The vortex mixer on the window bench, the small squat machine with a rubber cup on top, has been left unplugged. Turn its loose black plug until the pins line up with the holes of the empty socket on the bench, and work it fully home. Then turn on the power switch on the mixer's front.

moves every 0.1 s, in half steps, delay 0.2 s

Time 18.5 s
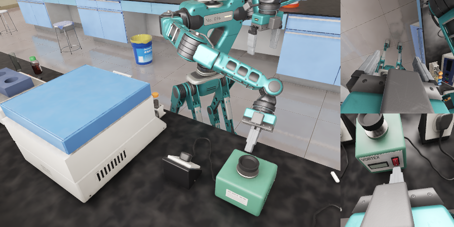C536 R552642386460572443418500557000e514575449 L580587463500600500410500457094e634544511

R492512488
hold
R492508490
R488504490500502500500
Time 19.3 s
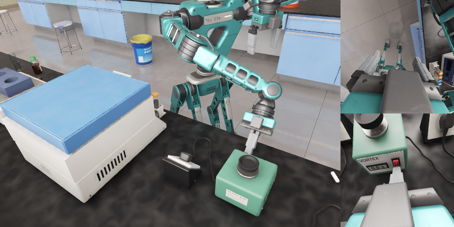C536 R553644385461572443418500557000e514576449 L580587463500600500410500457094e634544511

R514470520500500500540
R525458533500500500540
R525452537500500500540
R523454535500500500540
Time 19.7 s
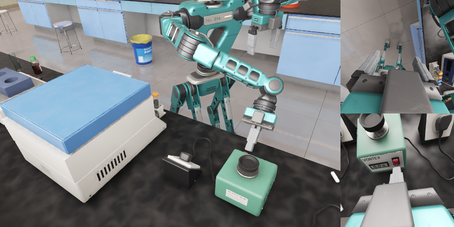C536 R555637389460572443418500558000e514572449 L580587463500600500410500457094e634544511

R517464526500500500540
R516476520500500500540
R508488510500500500540
R502496502500500500540
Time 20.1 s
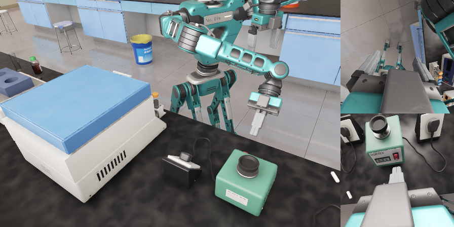C536 R559629395460572443418500557008e515567449 L580587463500600500410500457094e634544511

R498500500500502500540
R500500500500502500534
hold
hold
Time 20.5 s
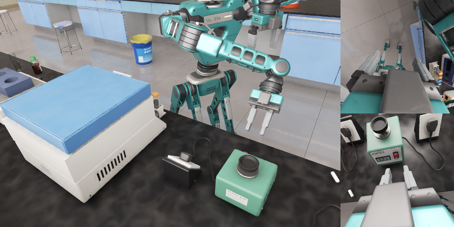C536 R559629396460572443419501558044e515567449 L580587463500600500410500457094e634544511

hold
hold
hold
hold
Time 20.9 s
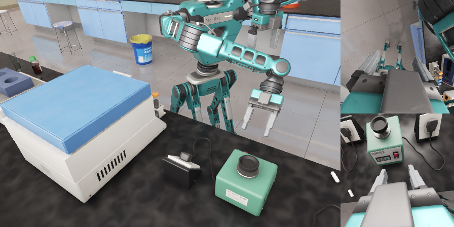C536 R559629396460572443419501558060e515567449 L580587463500600500410500457094e634544511

hold
hold
hold
hold
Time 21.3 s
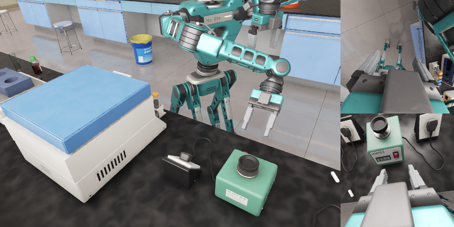C536 R559629396460572443419501558060e515567449 L580587463500600500410500457094e634544511

hold
hold
hold
hold
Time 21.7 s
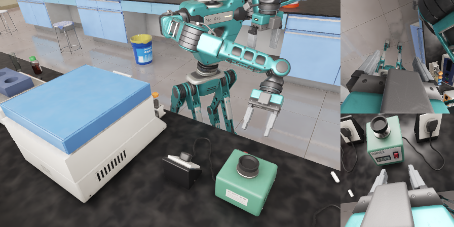C536 R559629396460572443419501558060e515567449 L580587463500600500410500457094e634544511

done
